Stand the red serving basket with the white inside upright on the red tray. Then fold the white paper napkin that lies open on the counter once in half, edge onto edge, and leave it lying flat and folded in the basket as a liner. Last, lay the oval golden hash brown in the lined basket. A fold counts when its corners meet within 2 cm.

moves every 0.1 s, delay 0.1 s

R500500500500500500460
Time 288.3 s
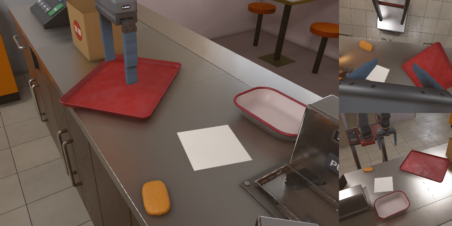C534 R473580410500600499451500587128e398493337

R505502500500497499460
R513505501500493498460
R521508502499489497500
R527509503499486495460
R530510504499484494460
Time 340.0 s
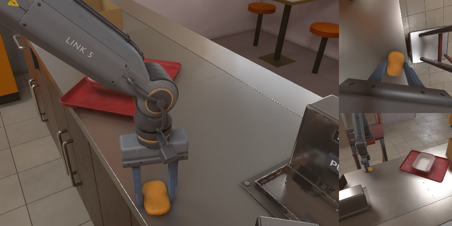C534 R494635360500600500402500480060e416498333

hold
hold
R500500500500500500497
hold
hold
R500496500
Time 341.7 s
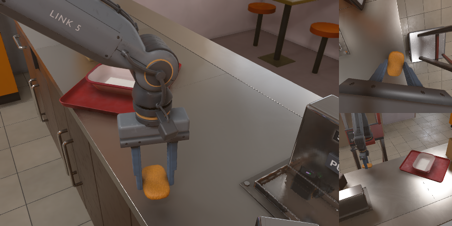C534 R494622360500600500402500480056e410495331

R497495514500496500500
R493491526500493500500
R490487537500491500500
R488485545500490500500
R488486548500489500500
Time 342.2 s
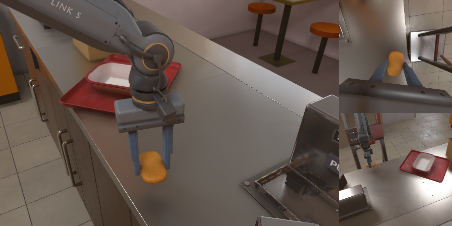C534 R491618374500600500405500469056e408495334

R487490549501488500500
R487494550501488500500
R487497550501488500500
R487499551501487501500
R487500551501487501500
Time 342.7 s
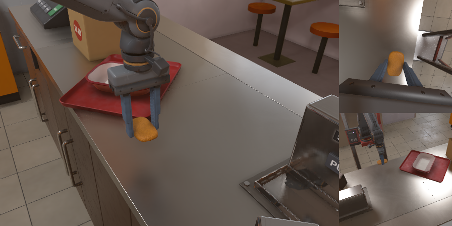C534 R484614401500600499415500448056e409497344

R487501551501488500500
R487500550501488500500
R487501550501488500500
R487501550501488500500
R487500550500488500500
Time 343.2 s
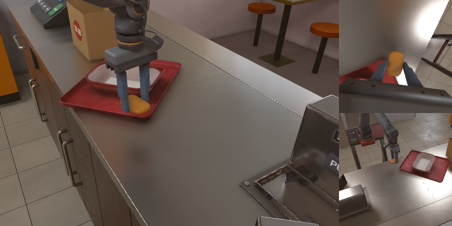C534 R477614429500600500429500429056e412503358

R487500551500488500500
R487500551501488500500
R487500550501488500500
R487501550501487500500
R486501550501487501500
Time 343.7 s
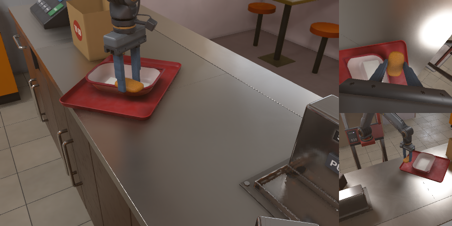C534 R470614457500600499448499415056e415513375

R487500550501488500500
R487502549501488500500
R488505547501488500500
R491513537501490500500
R494523522
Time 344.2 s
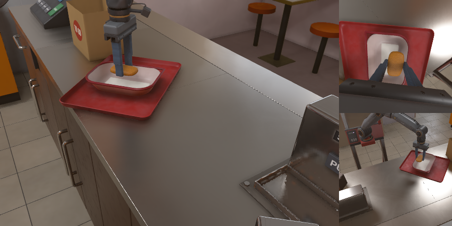C534 R463616484500600499469499405056e416528393

R498529510
R500529503
R500524500
R500517500
R500510500500500500513
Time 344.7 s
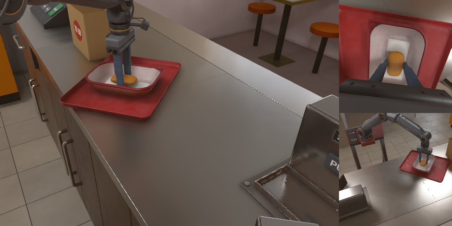C534 R462631488500600500472500404056e417533396

hold
hold
hold
hold
hold
hold
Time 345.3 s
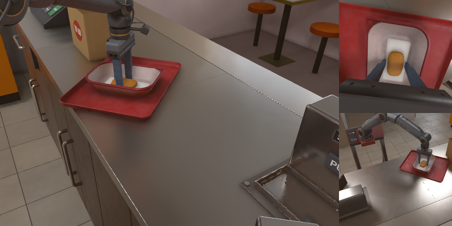C534 R462632488500600500472500404069e417533397

hold
R500491500
R500481500
R500471499
R499466497
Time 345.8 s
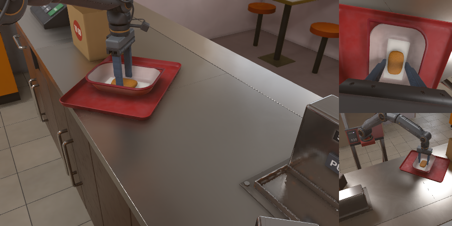C534 R462627488500600500472500404069e417531395

R495463490
R491464482
R486467474
R483472469
R484477469
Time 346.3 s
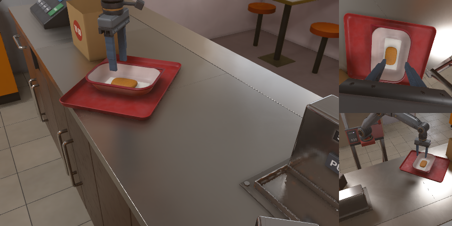C534 R457608479500600500472500404069e410517383

R486481474
R490486482
R494491489
R498497495
R499499498
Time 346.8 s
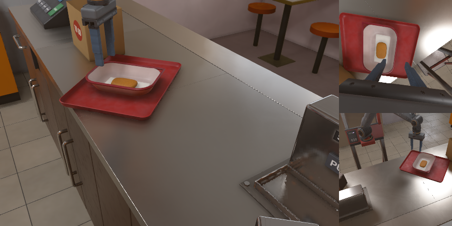C534 R451600468500600500472500404069e406509375

hold
hold
hold
hold
hold
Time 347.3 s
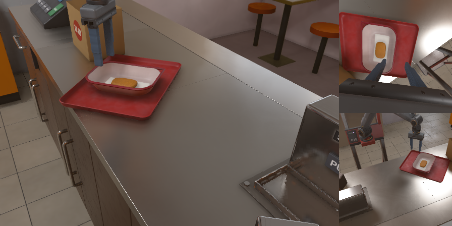C534 R451600468500600500472500404069e406509375

hold
hold
hold
hold
hold
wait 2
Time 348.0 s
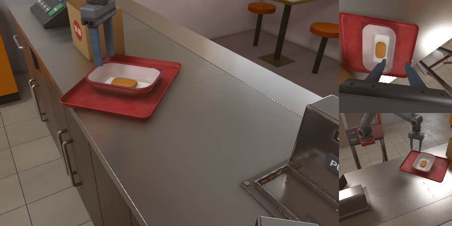C534 R451600468500600500472500404069e406509375

done
